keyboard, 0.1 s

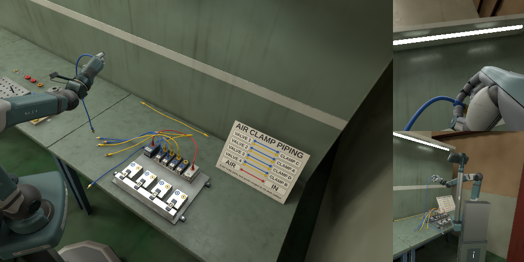R -359 525 929, -11 19 98, 73 -65 21, 0, tips 14 36 105, 19 56 108, 7 46 62. Base. Camera 1156, 6 70 72, 100 -9 0

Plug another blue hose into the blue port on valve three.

> d2 f22 s5 i1 j1
